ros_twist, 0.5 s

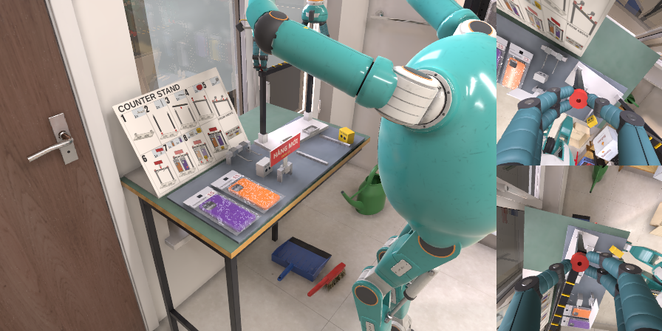R 526 -163 310, 1 0 -100, -96 -27 -1, 18, tips 0 -19 145, 12 18 147, -12 15 146. L 554 85 309, 1 0 -100, 44 -90 1, 18, tips 0 19 145, 12 -16 146, -12 -17 146. Base. Camera -206 1001 713, 56 -61 -55, -75 -66 -3

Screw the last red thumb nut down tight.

right_twist: {linear: {x: 0.000, y: -0.004, z: 0.000}, angular: {x: 0.00, y: 0.01, z: -1.76}}
right_gripper: {position: 0.003}
right_thumb: {thumb_x: 0.000, thumb_y: 0.004, thumb_z: 0.000}
right_index: {index_x: 0.000, index_y: -0.002, index_z: 0.000}
right_middle: {middle_x: 0.000, middle_y: -0.002, middle_z: 0.000}
left_twist: {linear: {x: -0.004, y: -0.001, z: 0.000}, angular: {x: 0.01, y: 0.00, z: -1.99}}
left_gripper: {position: 0.003}
left_thumb: {thumb_x: 0.000, thumb_y: 0.000, thumb_z: 0.000}
left_index: {index_x: 0.000, index_y: 0.000, index_z: 0.000}
left_middle: {middle_x: 0.000, middle_y: 0.000, middle_z: 0.000}
cmd_vel: {linear: {x: 0.000, y: 0.000}, angular: {z: 0.000}}
